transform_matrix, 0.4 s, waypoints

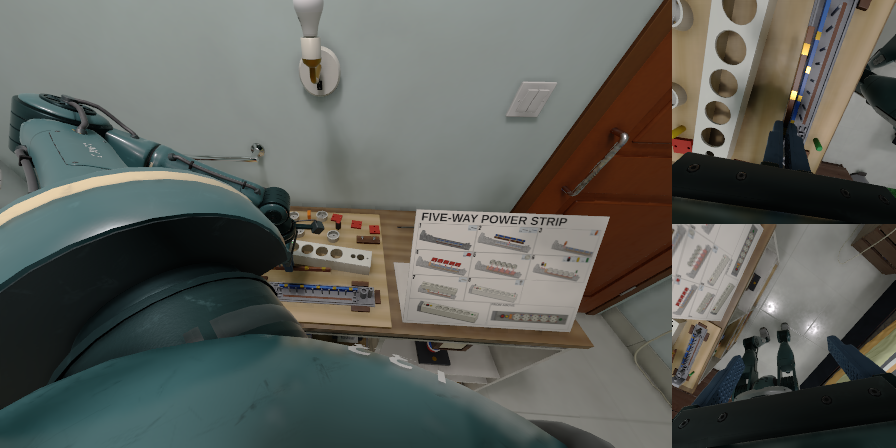R 367 -196 437, 0 0 -100, 0 -100 0, 110. L 230 402 98, 0 0 -100, -71 -70 0, 5. Base. Head 47 45. Camera 84 60 601, 48 52 -70, 73 -68 0
right matrix: 1.000 0.000 0.000 0.367 0.000 -1.000 0.000 -0.196 0.000 0.000 -1.000 0.437; gripper: 0.110
left matrix: 0.700 -0.714 0.000 0.230 -0.714 -0.700 0.001 0.402 -0.001 -0.001 -1.000 0.098; gripper: 0.005
base: 0.000 0.000 0.000
head: 0.824 0.778

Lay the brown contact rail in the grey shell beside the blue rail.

right matrix: 1.000 0.000 0.000 0.368 0.000 -1.000 0.000 -0.196 0.000 0.000 -1.000 0.437
left matrix: 0.693 -0.720 0.000 0.249 -0.720 -0.693 0.001 0.324 -0.001 -0.001 -1.000 0.068; gripper: 0.000
